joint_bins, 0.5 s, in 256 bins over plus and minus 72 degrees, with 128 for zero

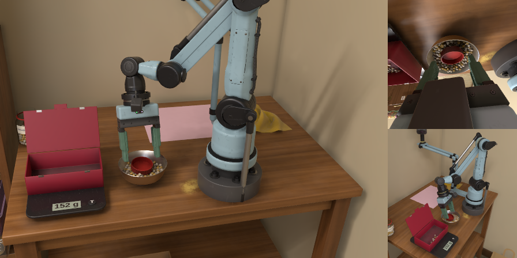R joints 34 0 141 16 102 53, 208 -72 885, -2 34 -94, -100 -7 0, 68. Camera 335 819 1450, -24 -84 -48, -97 25 5

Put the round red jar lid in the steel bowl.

129 101 80 128 128 127 184
